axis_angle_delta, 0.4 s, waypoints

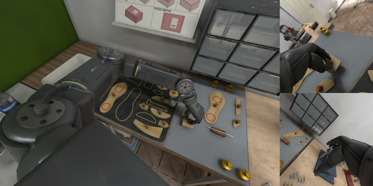R 399 -341 291, 33 9 -94, 91 24 34, 81, tips 13 -10 103, 18 89 104, 3 90 105, -11 90 102, -24 88 86. L 462 36 65, 0 0 -100, 3 100 0, 10, tips 12 -25 104, 20 -47 106, 5 -49 105, -8 -34 50, -18 -34 45. Base. Head 40 52. Camera 111 46 612, 47 40 -79, 64 -77 0

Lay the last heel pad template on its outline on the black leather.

right position: -0.1 0.2 0.1; rotation: -0.99 -0.09 -0.07 0.1; thumb: 0.0 0.0 0.0; ring: 0.0 0.0 0.0
left position: 3.7 13.4 2.0; rotation: 0.00 0.00 1.00 36.5; gripper: 0.0; thumb: 0.2 -0.9 -0.2; index: -0.1 0.5 -0.2; middle: 0.0 0.3 -0.2; ring: 0.0 -0.1 -0.2; little: 0.0 0.0 -0.1
base: 0.0 0.0 0.0
